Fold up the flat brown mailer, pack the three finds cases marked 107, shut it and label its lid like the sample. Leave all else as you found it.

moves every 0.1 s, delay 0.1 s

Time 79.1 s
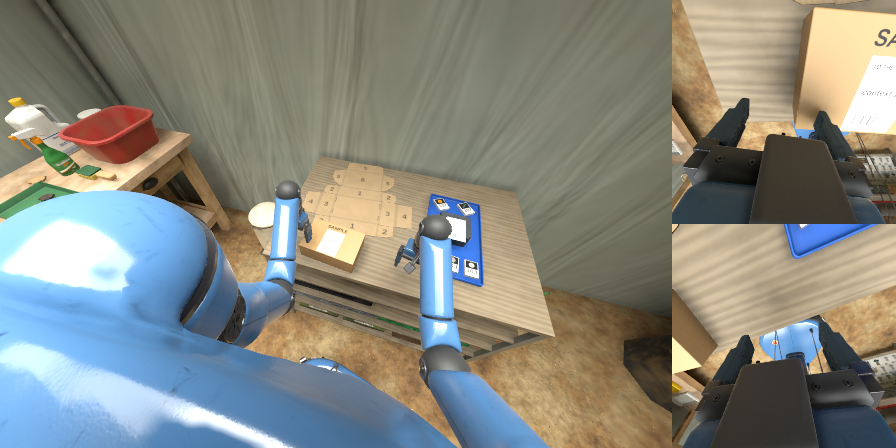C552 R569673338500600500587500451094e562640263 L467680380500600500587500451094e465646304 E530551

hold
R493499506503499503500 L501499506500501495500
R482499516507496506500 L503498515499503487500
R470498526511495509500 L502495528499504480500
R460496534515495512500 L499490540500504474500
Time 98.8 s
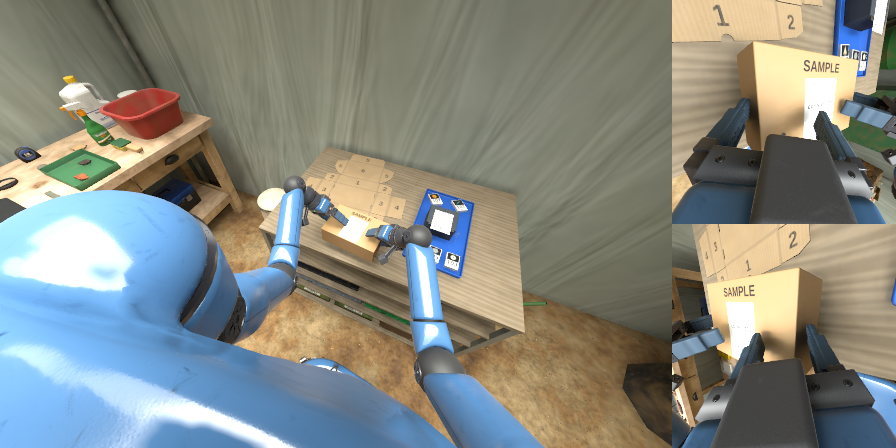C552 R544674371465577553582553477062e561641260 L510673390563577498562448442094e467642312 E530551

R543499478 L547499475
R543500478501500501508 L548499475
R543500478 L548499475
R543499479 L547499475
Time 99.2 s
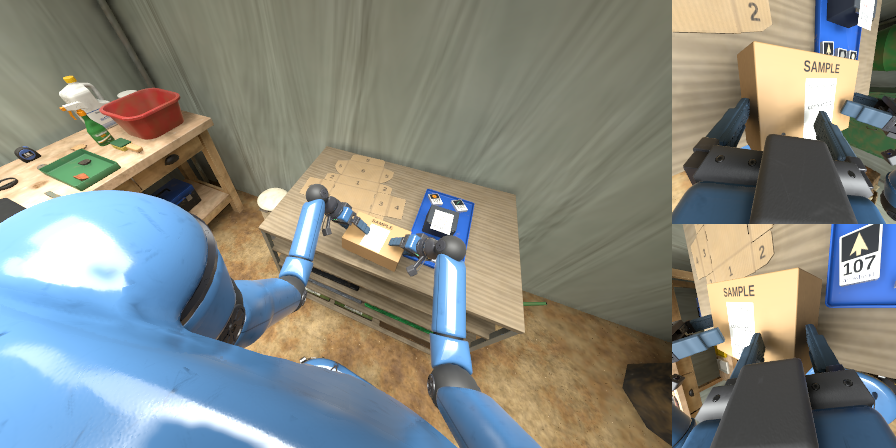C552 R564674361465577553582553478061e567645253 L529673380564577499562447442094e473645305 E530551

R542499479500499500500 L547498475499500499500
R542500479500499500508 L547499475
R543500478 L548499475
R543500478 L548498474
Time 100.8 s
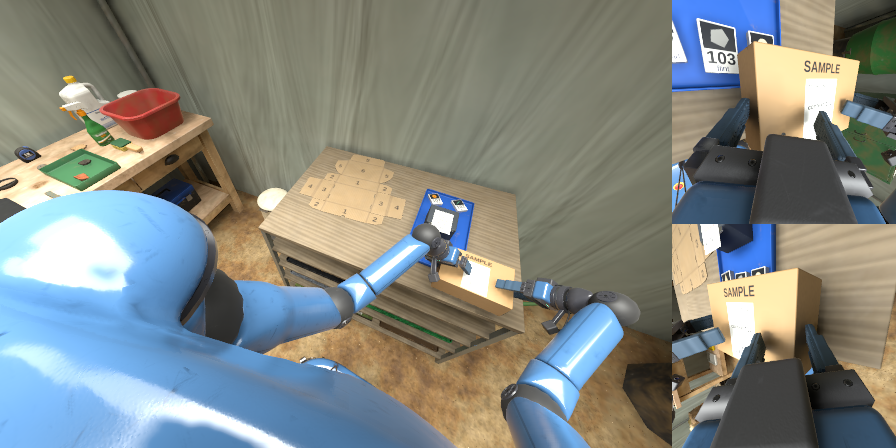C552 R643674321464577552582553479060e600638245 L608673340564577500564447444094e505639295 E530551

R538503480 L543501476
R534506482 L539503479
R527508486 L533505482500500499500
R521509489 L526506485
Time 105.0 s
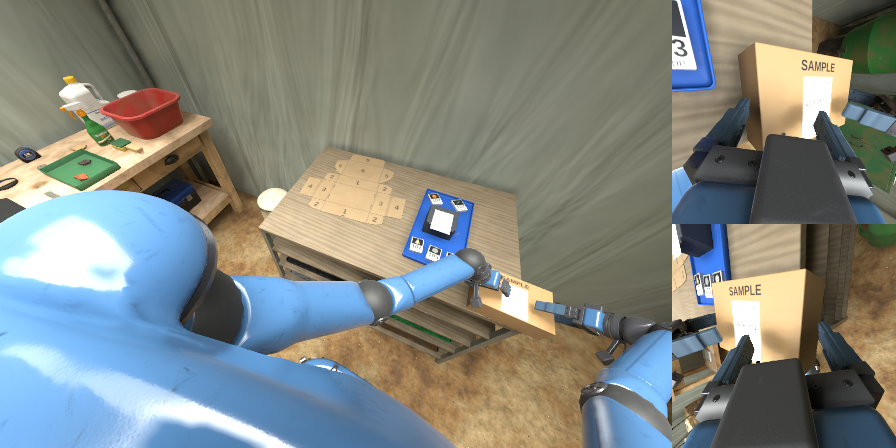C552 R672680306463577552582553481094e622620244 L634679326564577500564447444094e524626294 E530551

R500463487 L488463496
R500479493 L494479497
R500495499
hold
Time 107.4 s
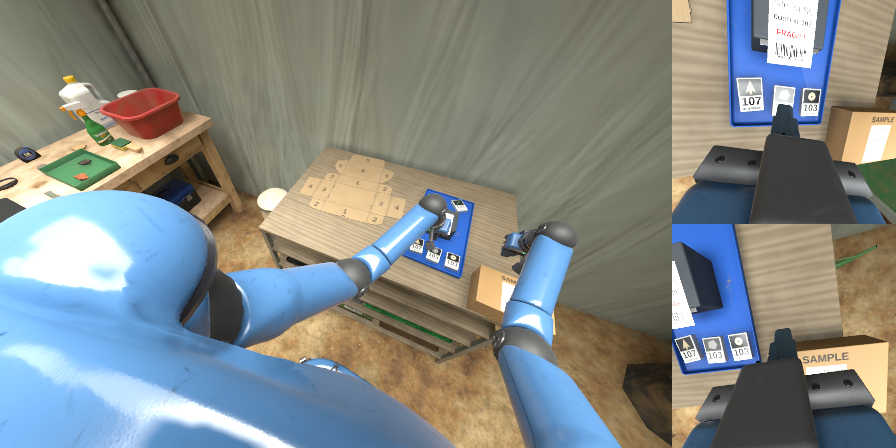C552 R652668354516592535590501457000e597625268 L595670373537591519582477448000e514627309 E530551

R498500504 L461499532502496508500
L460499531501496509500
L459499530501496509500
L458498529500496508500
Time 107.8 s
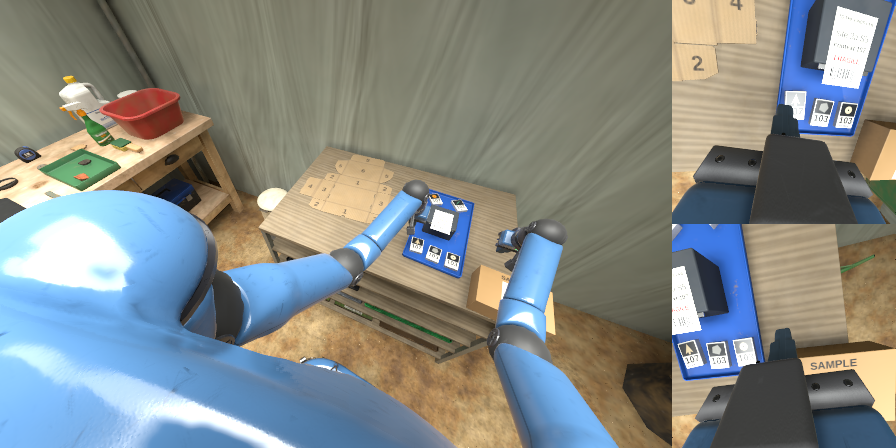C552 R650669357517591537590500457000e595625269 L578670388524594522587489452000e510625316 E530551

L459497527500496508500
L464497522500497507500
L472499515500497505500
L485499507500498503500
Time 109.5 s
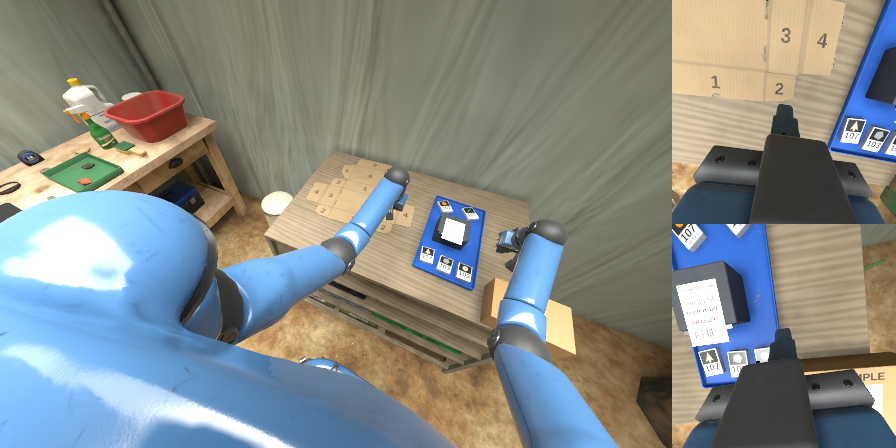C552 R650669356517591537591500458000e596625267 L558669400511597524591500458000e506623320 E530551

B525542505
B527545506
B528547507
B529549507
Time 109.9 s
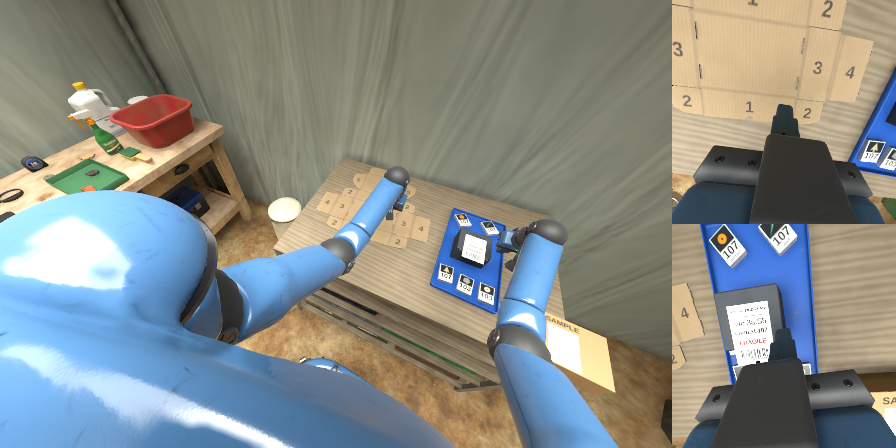C552 R650669357517591537591500457000e597625266 L558669400511597524591500458000e506624320 E530551

B529550507
R499499500 B529550507
B529549507
B529548506
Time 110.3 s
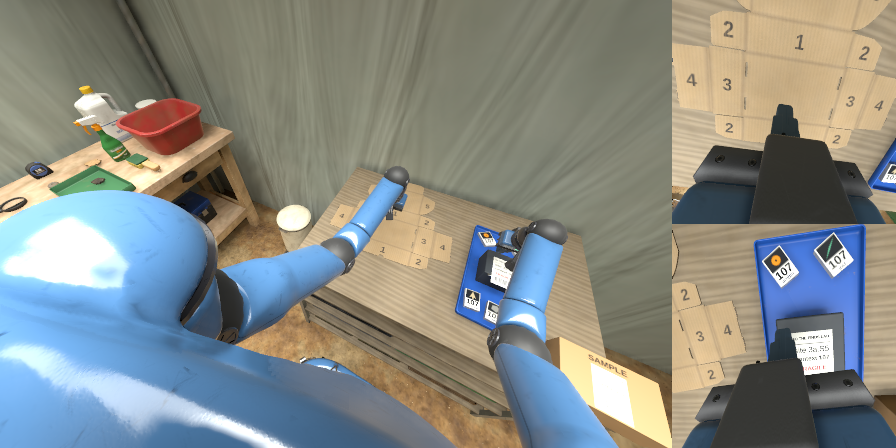C552 R650669356517591537591500457000e597625266 L558669399511597523591500458000e507623319 E530551

B528547506
B526544506
B524540506
B522537505
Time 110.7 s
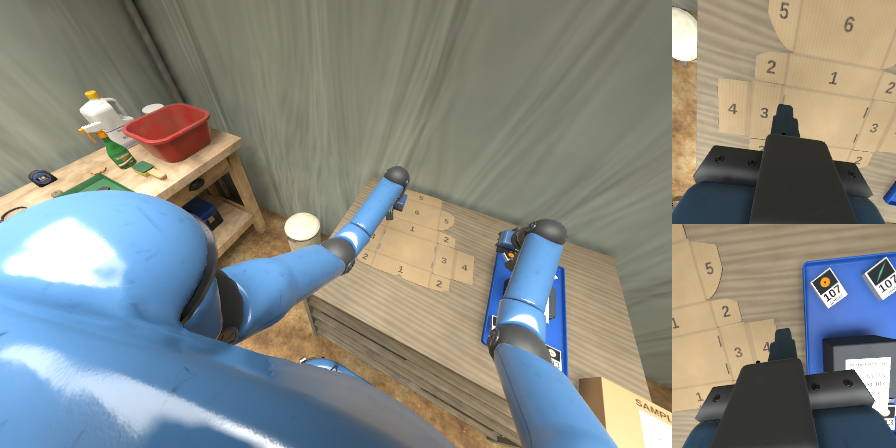C552 R650669356517591537591500457000e597625266 L559670399511597523591500458000e506623319 E530551

B519533505
B516527504
B513521503
B510516502
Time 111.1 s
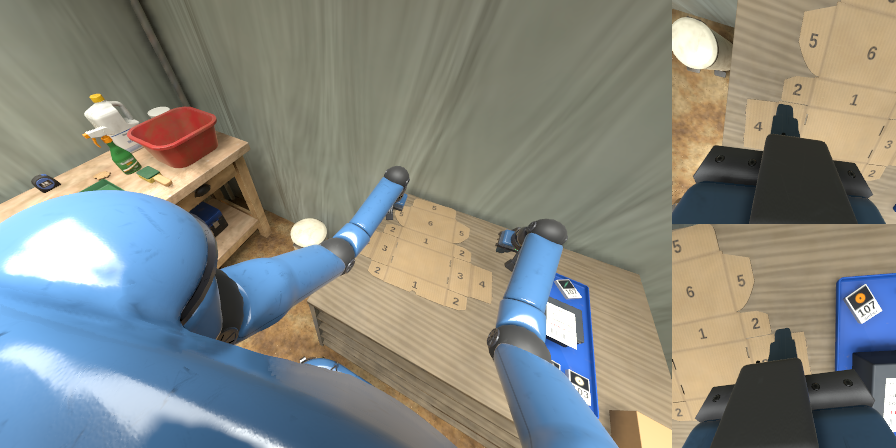C552 R651669356517591537590500457000e597625267 L559669399511597523591500458000e506623320 E530551

B506510501
hold
hold
hold
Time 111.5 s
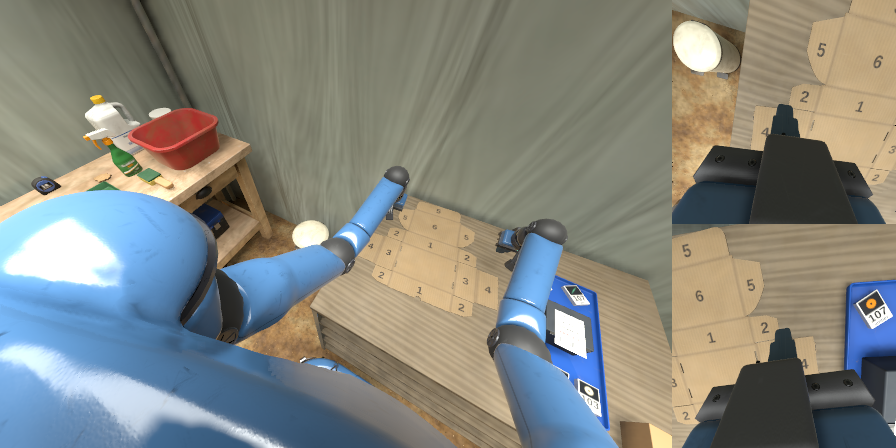C552 R650669356517591537590500457000e596625268 L559670399511597523591500458000e505623321 E530551

hold
hold
hold
hold
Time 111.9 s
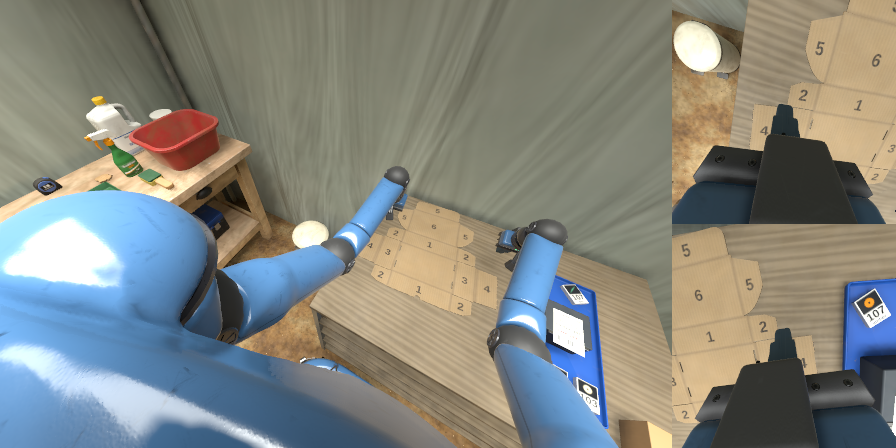C552 R650669356517591537591500457000e595625269 L558669399511597524591500458000e505623322 E530551

hold
hold
E499500
E484500
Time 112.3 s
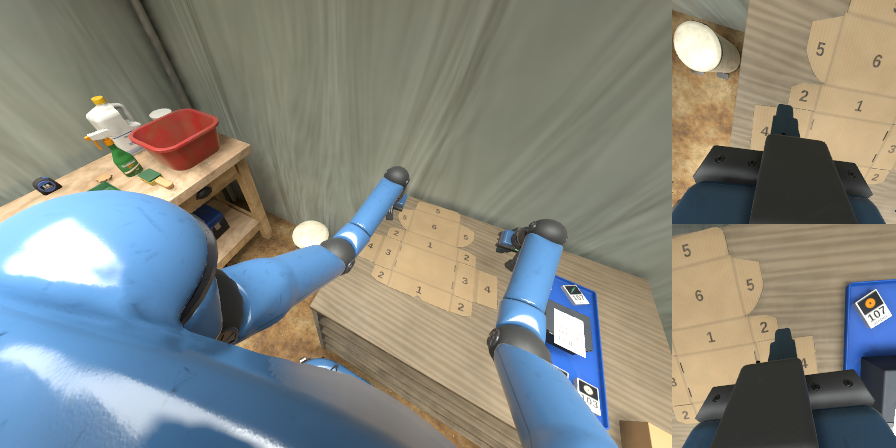C552 R650669357517591537591500457000e595625269 L558669399511597523591500458000e505623322 E529551

E456501
E422501
E394501
E378501
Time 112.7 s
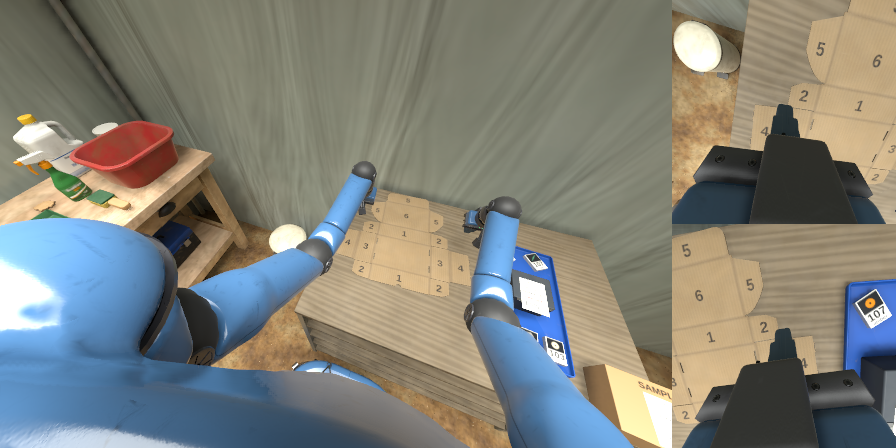C552 R620669385509591540598500478000e585625287 L521669407506597525598500478000e485623320 E517552

E378501
E395501
E427501
hold
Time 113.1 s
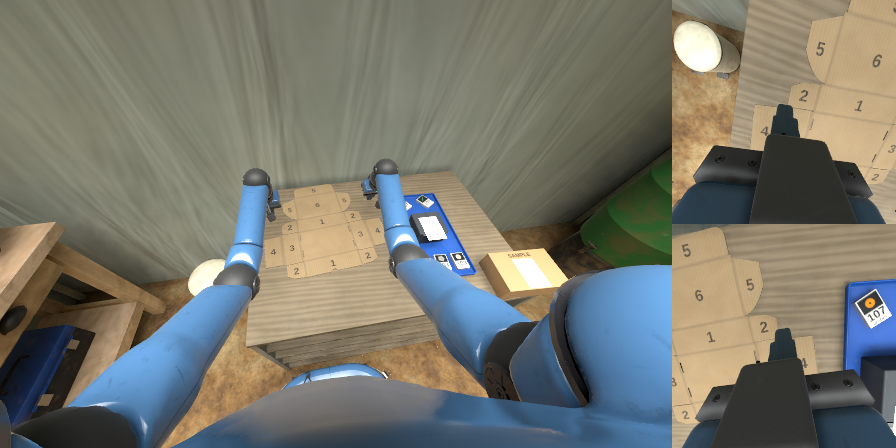C552 R531668421488591539596500528000e547625319 L433669393493597525596500528000e444623299 E488552

hold
hold
hold
hold
hold
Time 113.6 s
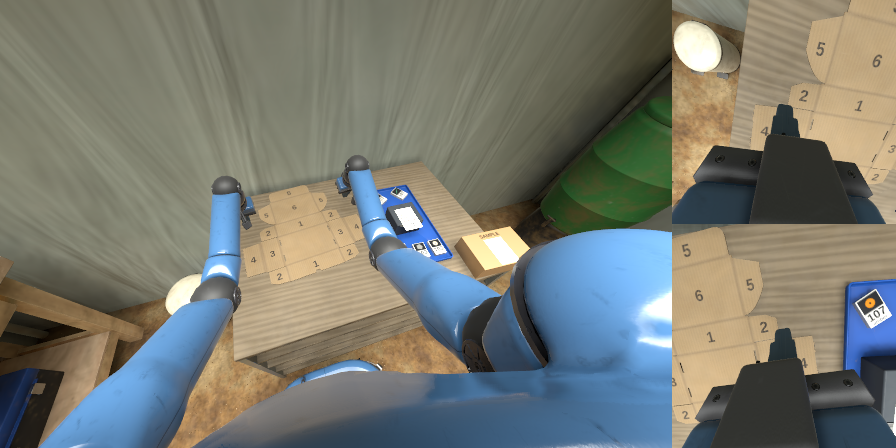C552 R513668423485591538593500537000e539625323 L419669385490597524593500537000e438623293 E483552

hold
R500511501499500500500 L500511501499500500500
R499524502498500499500 L499524503498500499500
R499534502498500499500 L499534503497500499500
R499541501497500499500 L499540501496500499500
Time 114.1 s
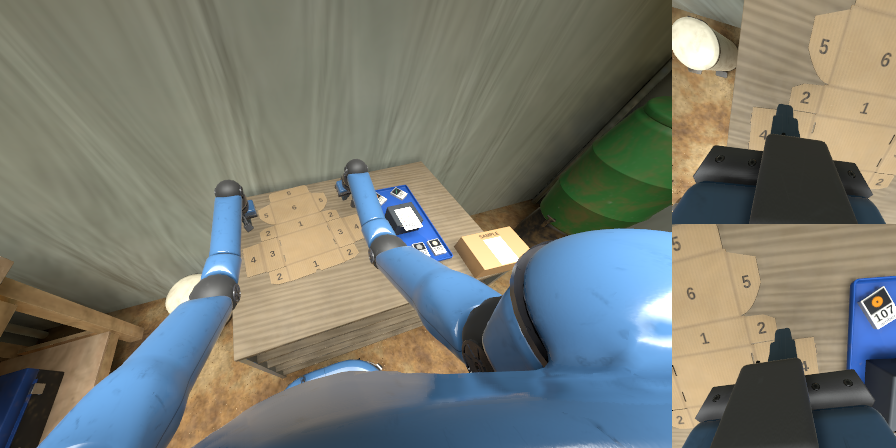C552 R513676424486592536593500537000e539624324 L419676387491597522593500537000e438622295 E483552

R500541497497500499500 L501541496496500498500
R501537495498500499500 L501537494497500498500
R501530495499500499500 L501529495
R500520496 L502520496
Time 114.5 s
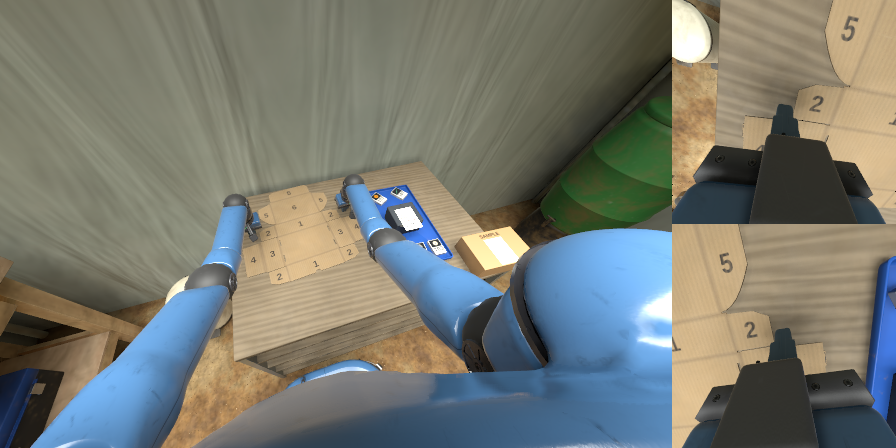C552 R513693422487594532593500537000e538621326 L419694385494598516593500537000e437617298 E483552

R500513497 L502513497500500500500
R500509498499500500500 L502509498
R498504495 L505504498
R496500490 L508501496
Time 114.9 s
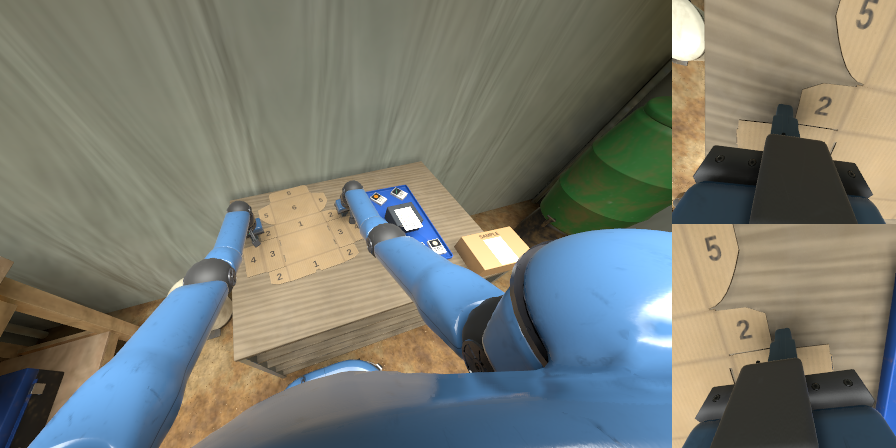C552 R513699421487594532593500537000e537618329 L420699384494598516593500537000e437614300 E483552

R498500484 L508500490
R501500479 L505500482
R502500471 L505501474500501500500
R502500463500501500500 L505501467
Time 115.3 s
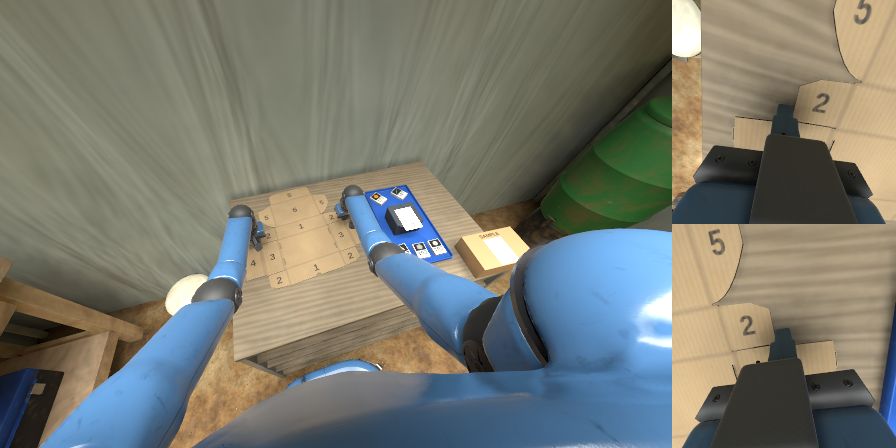C552 R513699414488594532593500536000e538628320 L422699378493598517593500537000e439624293 E483552

R503500459 L506500463499501499500
R503500459499501501500 L506500462
R503500460 L505501464500501499500
R503500460499501501500 L505500465500502499500
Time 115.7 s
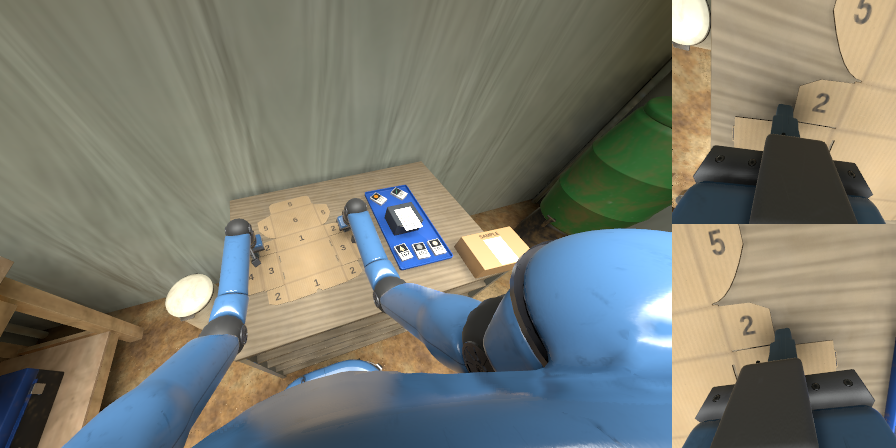C552 R516699397489594533594499535000e542641302 L424699363493598517593501535000e441638276 E483552

R503501461 L506500464
R503500461500501501500 L506500464499501499500
R503500460 L506501464
R503500460499501501500 L506500465500501499500
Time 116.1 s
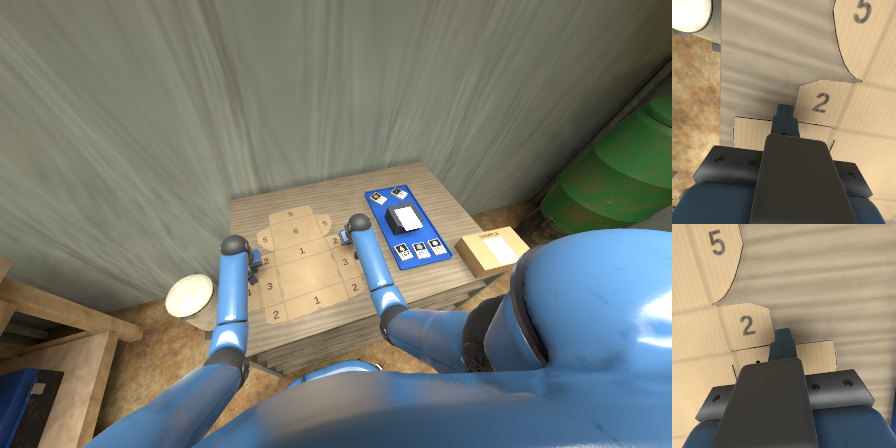C552 R518699380489594533594499533000e545649285 L425699347494598517594500534000e444647261 E483552

R503500460 L506500464
R503500460499501500500 L506500464500501499500
R503500460 L506500464499502499500
R503500460500501501500 L505500465
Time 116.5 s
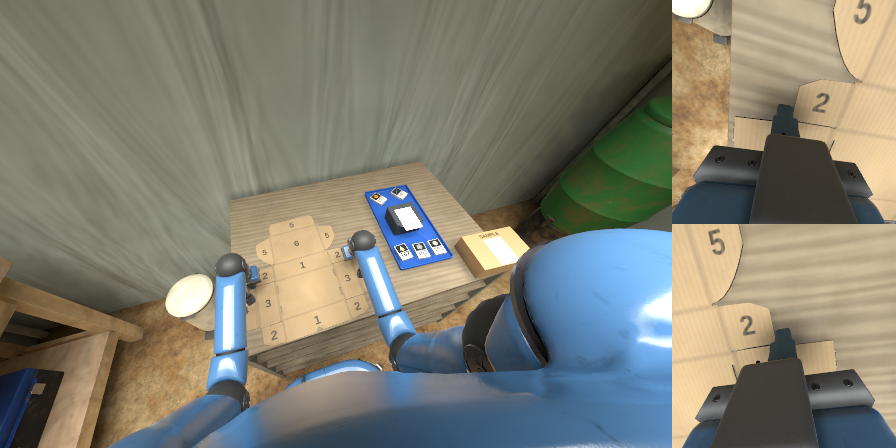C552 R520699362490594533595499532000e549653269 L427699331494598517595500532000e446651245 E483552

R503500461 L505500465500501499500
R503500461499501501500 L506500464
R503500461 L506500464500501500500
R503500462500501501500 L506500466
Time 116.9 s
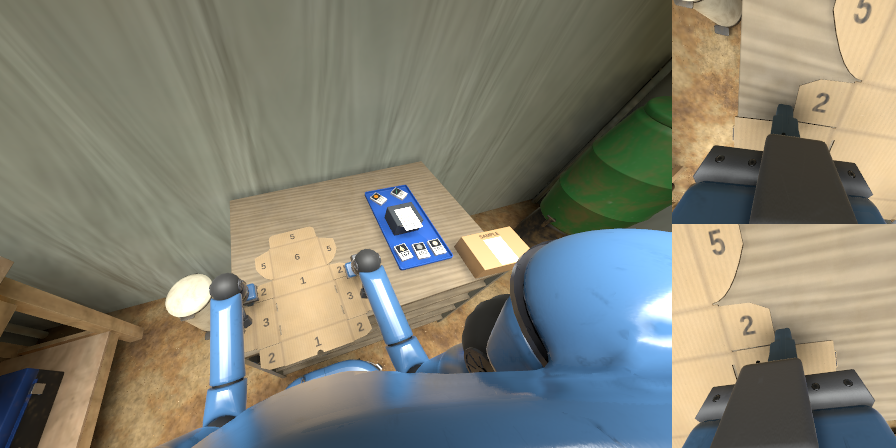C552 R522699345490594533595499530000e555653253 L429699316494598517595501531000e449653231 E483552

R502500469 L505500472500501499500
R501500478 L504500480
R499501488 L503500490
R498499497 L501499498
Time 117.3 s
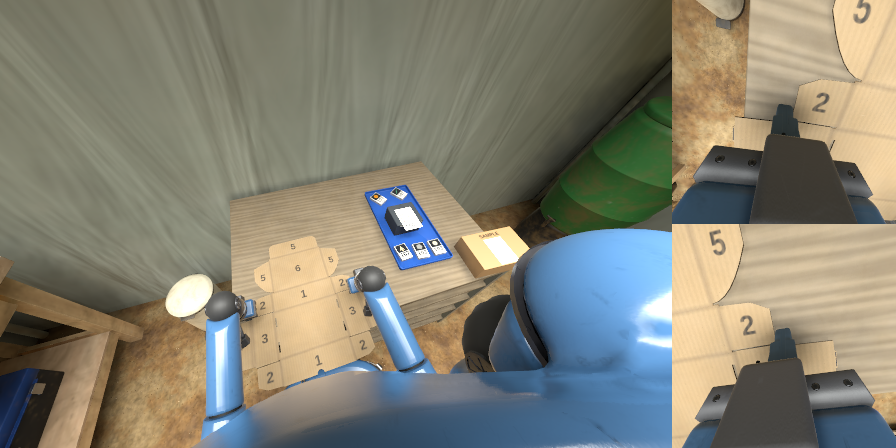C552 R524699334490594534596499529000e560652241 L430699305494598517596501529000e452653219 E483552

R499493503 L499493504
R500486507 L497486506
R500480507 L496480505
R500479504 L497479503
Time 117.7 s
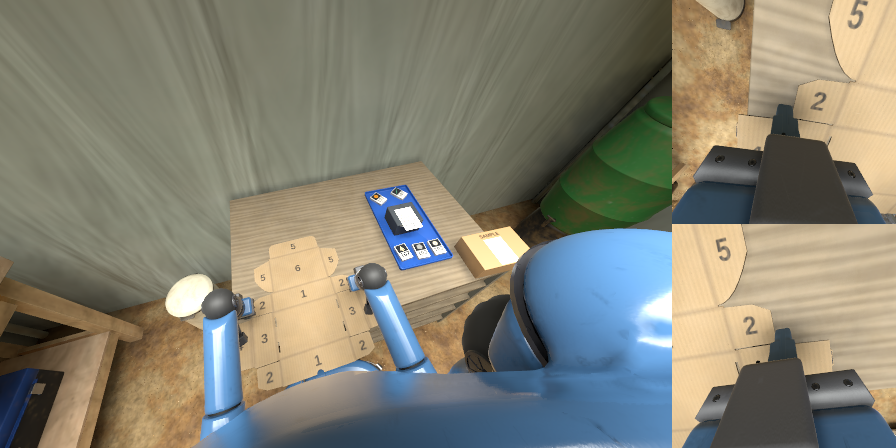C552 R524695335490594533596500530000e560652242 L429695306495598517596500529000e452653219 E483552

R500486502 L498486502
hold
hold
hold
hold
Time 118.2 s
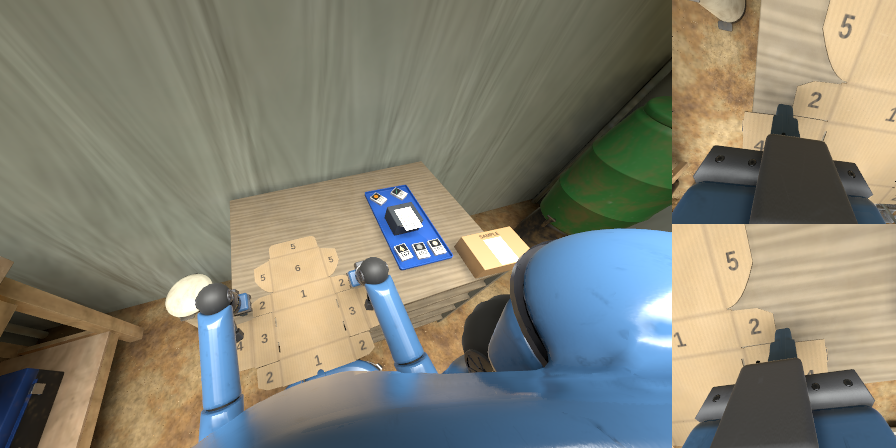C552 R524690336490594533596500530000e559652244 L429691307495598517596500529000e451653222 E483552

hold
R500500501 L500501500
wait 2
R500500500
hold
R499501502498501501500 L501500502500502500500
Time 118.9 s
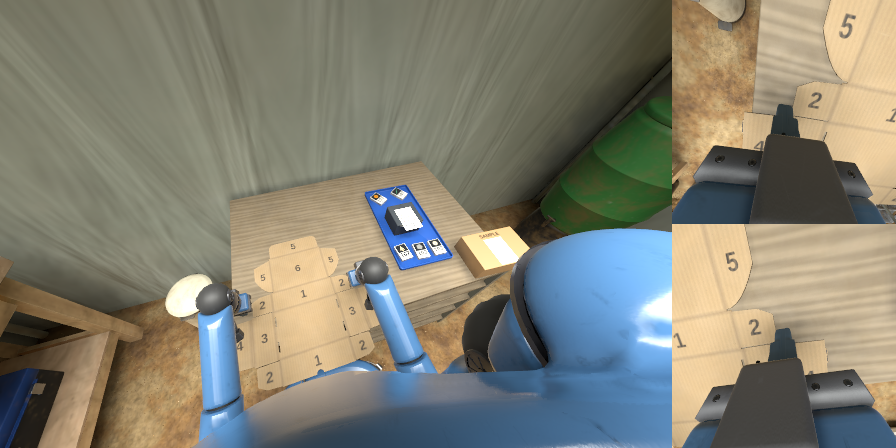C552 R524690336490594533596500530000e559652244 L429691307495598517596500529000e451653222 E483552

R494504511491502506500 L510501509501510498500
R490507524483503512500 L521502517502520496500
R489507538477504518500 L531503525503530495500
R490505548475506522500 L539503530505536494500
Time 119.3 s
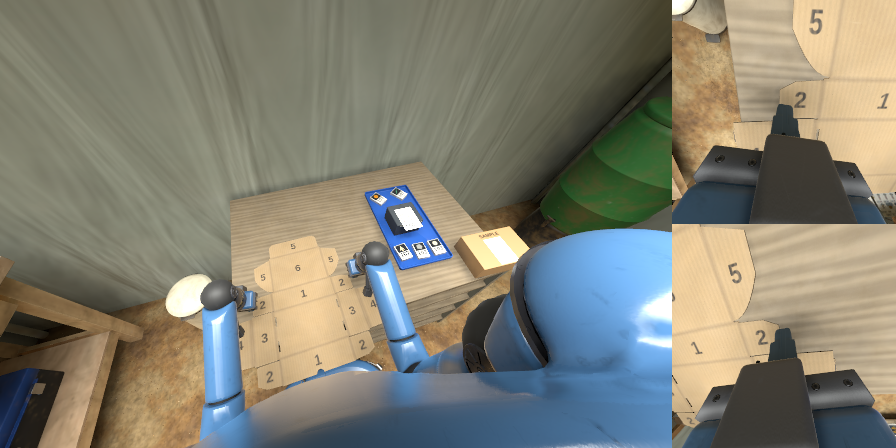C552 R521693344478596516595518524000e554653255 L435692313502598519600496508000e450654225 E483552

R493501551477507524500 L543500528506537493500
R494498548480508525500 L543498525507536493500
R492496543483510525500 L543497521509535493500
R490496540486513525500 L543495519510534493500
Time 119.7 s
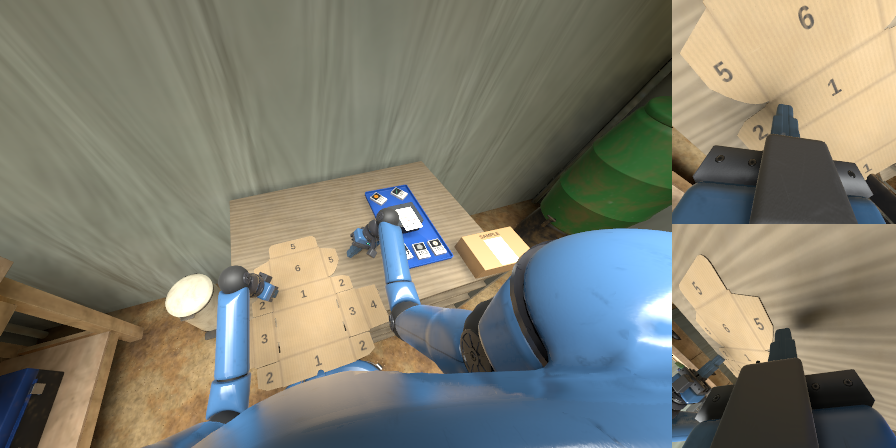C552 R517693365444582489582557501000e552648288 L454692324524595521587489453000e449653232 E483552

R490498534488514524500 L545493518511534493500
R490501528491514520500 L549491518513536492500
R492502519494511513500 L546491515513533492500
R496502508498505506500 L538491511512527493500
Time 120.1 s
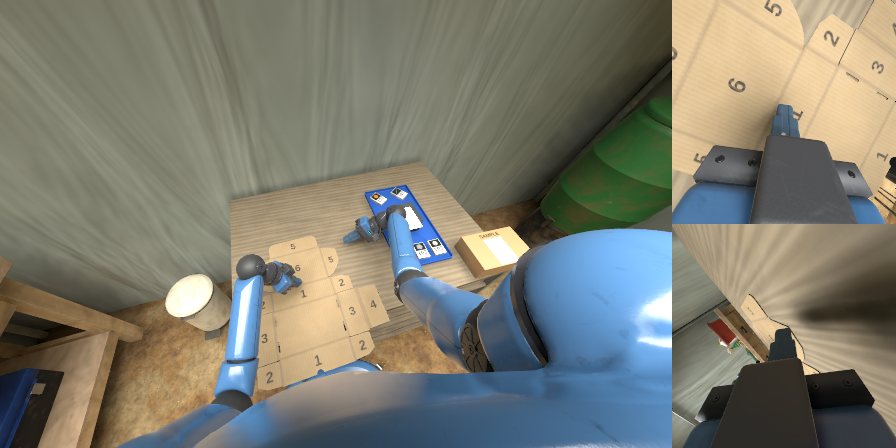C552 R513692380418557491557578476000e556640306 L474689332545587519550494413000e449652241 E483552

L526492506508518495500
L511496502
L502499500501501499500
hold
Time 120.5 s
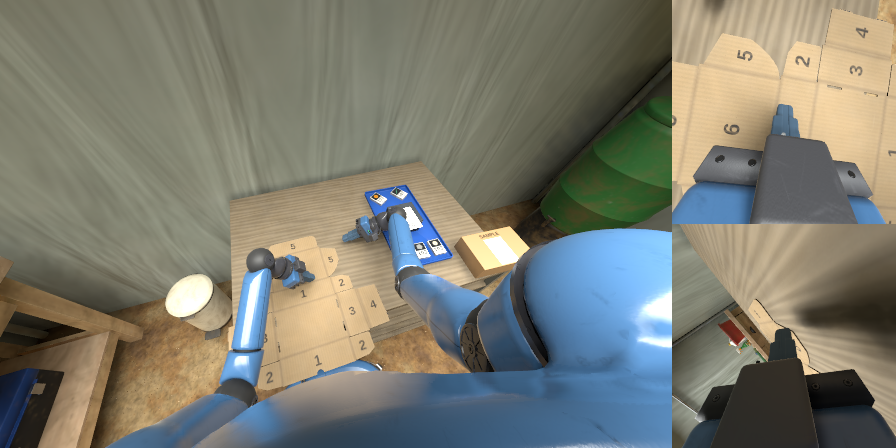C552 R512692381416554493554580474000e556638308 L483687335553583516529500404000e450651246 E483552

hold
hold
B499500500
B492500500
R500499499 B478501500
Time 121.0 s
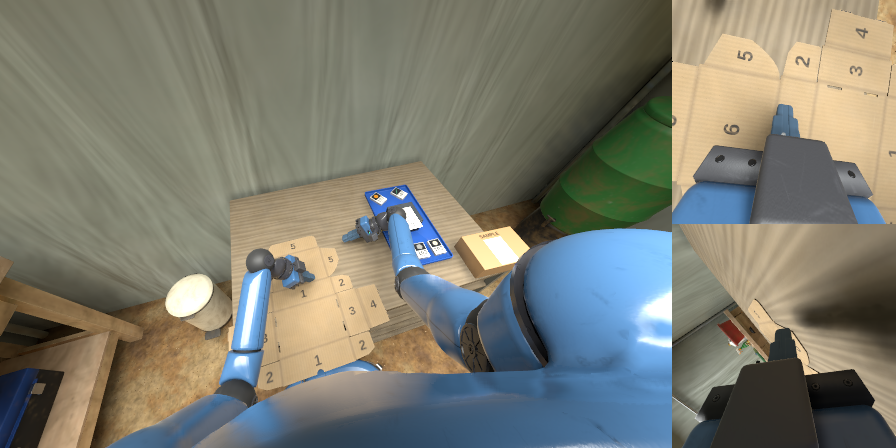C552 R512692380417555493555580474000e556639308 L484687334554583517530500404000e450651246 E483552

R501498498500500500500 B462502500
B451502499
B446502499
B446501499
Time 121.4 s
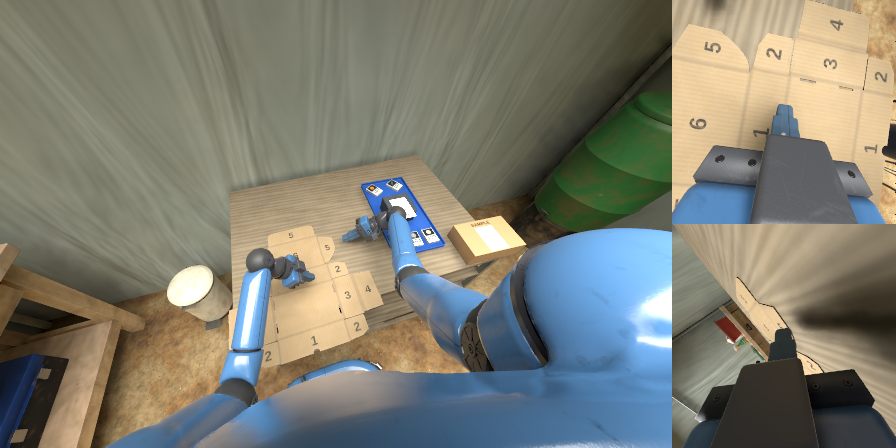C552 R513692380417555492555579474000e556638311 L484687334554583516530500404000e450651248 E483552

B452501500
R499502503 B464501500
B480501500
hold
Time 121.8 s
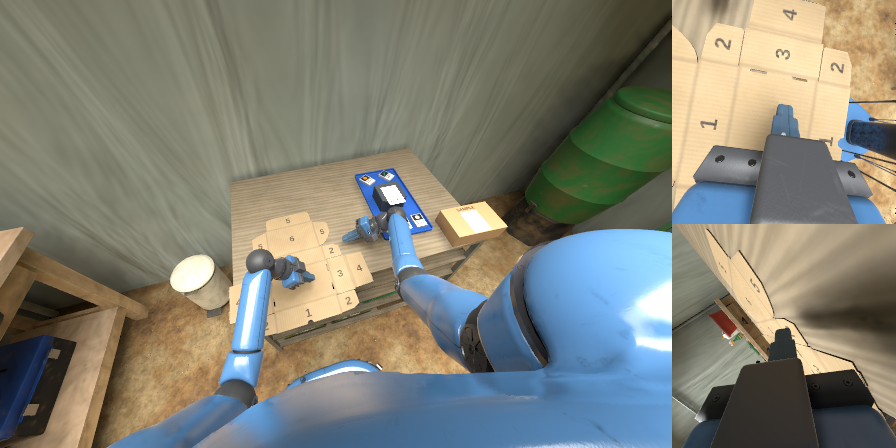C552 R512692382417555493554580474000e555639311 L483686335553583517530501405000e449652249 E483552

hold
hold
hold
hold
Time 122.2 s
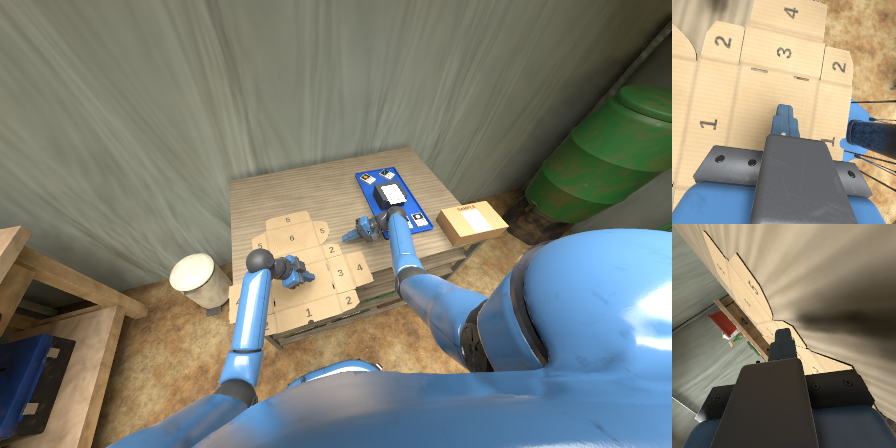C552 R513693380417555492555579473000e557638307 L484687334554583516530500404000e451651244 E483552

hold
hold
hold
hold
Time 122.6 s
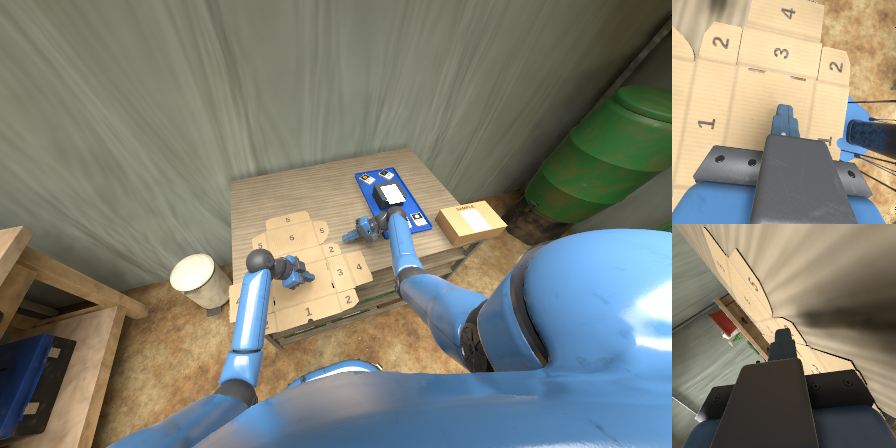C552 R512692381417555493555580474000e556639309 L483687335553583517530500404000e450651247 E483552

hold
R501499499 L501508498500500500540
R501499497 L502515496500500500540
L501514497500500500540
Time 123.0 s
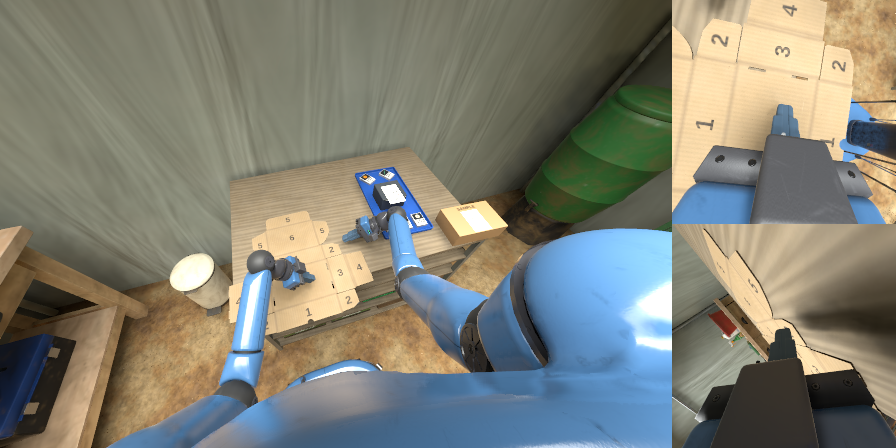C552 R513692380417555492555580474000e556639308 L484689334554583516530500404000e450651245 E483552

L500511499500500500540
R500501501 L500510500500500500540
R500502500 L500510500500500500540
R501503500 L500509500500500500540
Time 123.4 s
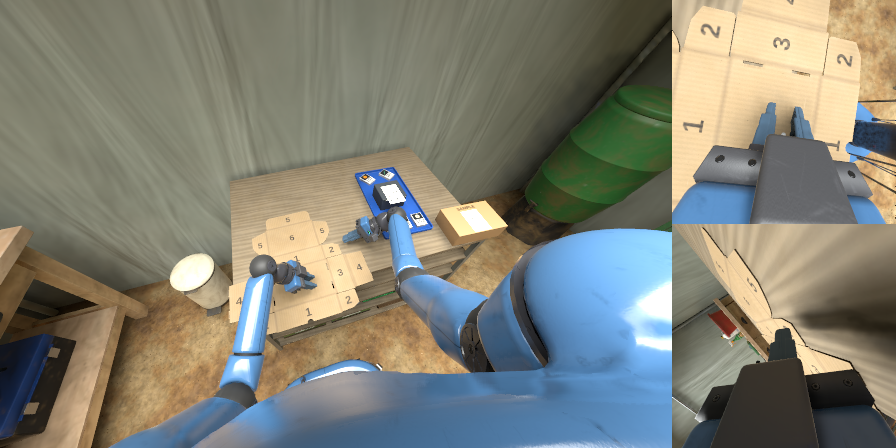C552 R513693380417555492555580474000e556639308 L484694334554583517530500404032e450652244 E483552

R501504499 L500508500500500500540
R500505500 L500507500500500500527
R500506500 L500505500501500501500
R500505500 L500503499505500502500
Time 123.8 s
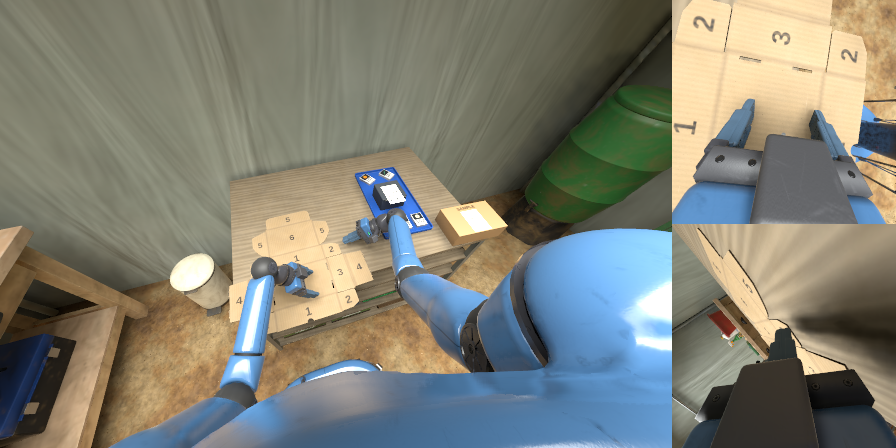C552 R513695380417555493555580474000e556638309 L484697334554583517529500404080e450652245 E483552

R500503501 L500502499511500504500
L500502498515500505500
R499501500 L500501498518500506500
R496502499 L500501498516500506500
